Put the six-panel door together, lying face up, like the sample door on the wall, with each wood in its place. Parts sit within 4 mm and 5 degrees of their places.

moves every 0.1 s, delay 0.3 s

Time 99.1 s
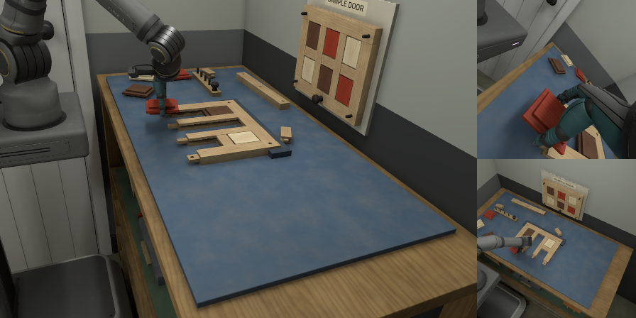C529 R459600494500600502474498597069t513500605i517582606m504580605e404511476

R503528490
R503521497
R502513500
hold
hold
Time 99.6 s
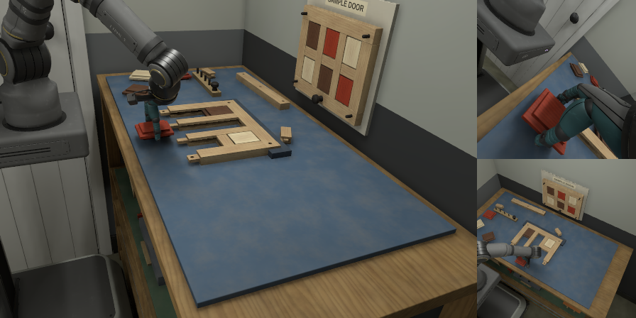C529 R458608476499600502459498591069t513500605i517582606m504580605e410517469

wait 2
R501499501
R502499502
R503499503
R504500503
R505500503
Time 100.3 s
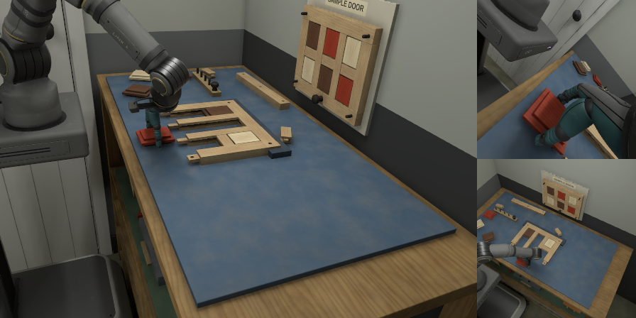C529 R459611476499600501459498591069t513500605i517582606m504580605e412518468

R506500503
R506500503
R506500503
hold
hold
